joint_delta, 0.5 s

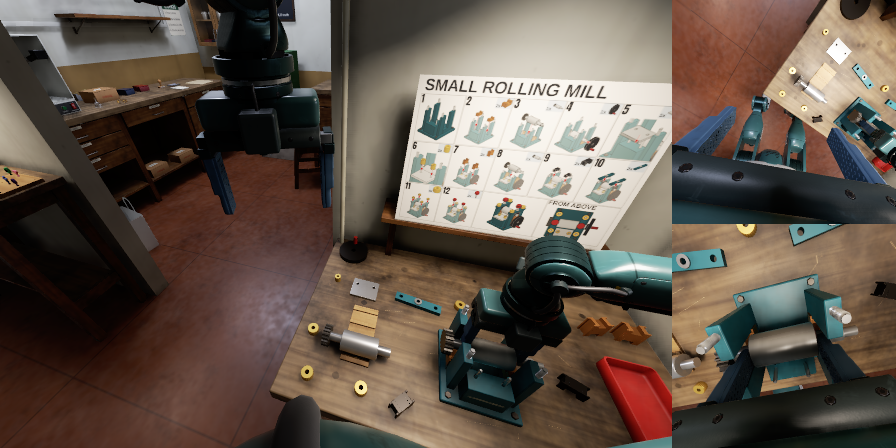R joints 100 83 -117 135 -102 77 77, 298 -312 102, 0 0 -100, -40 -92 0, 76. L joints 144 14 -119 95 -38 80 -118, 391 29 377, 0 0 -100, 0 -100 0, 110. Torso joints 427. Base. Camera 116 -11 547, 78 -9 -61, -12 -99 0

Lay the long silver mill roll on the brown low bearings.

R484497493495482483503490 L501501500502500499501500 B500500500
